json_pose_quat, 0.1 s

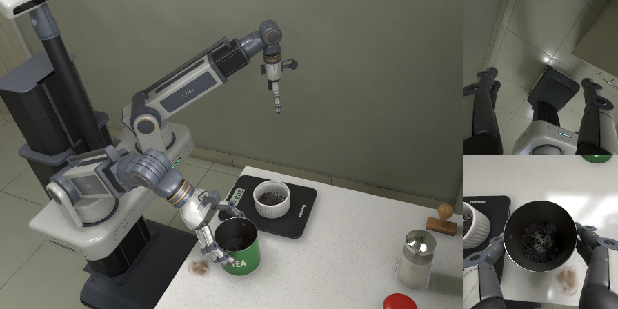R 596 -238 70, 66 7 -75, 10 -100 0, 91, tips 0 -55 146, 12 53 147, -12 53 147. L 422 429 -16, 0 0 -100, 47 -88 0, 126, tips 0 75 145, 12 -74 147, -12 -74 147. Camera 945 -734 827, -41 64 -65, 89 44 -13
{"right": {"position": [0.596, -0.238, 0.070], "rotation": [0.019, -0.933, -0.045, -0.356], "gripper": 0.091, "thumb": [0.000, -0.055, 0.146], "index": [0.012, 0.053, 0.147], "middle": [-0.012, 0.053, 0.147]}, "left": {"position": [0.422, 0.429, -0.016], "rotation": [0.001, -0.970, -0.241, -0.002], "gripper": 0.126, "thumb": [0.000, 0.075, 0.145], "index": [0.012, -0.074, 0.147], "middle": [-0.012, -0.074, 0.147]}}

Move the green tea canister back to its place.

{"right": {"gripper": 0.074, "thumb": [0.000, -0.041, 0.146], "index": [0.012, 0.040, 0.147], "middle": [-0.012, 0.039, 0.147]}}
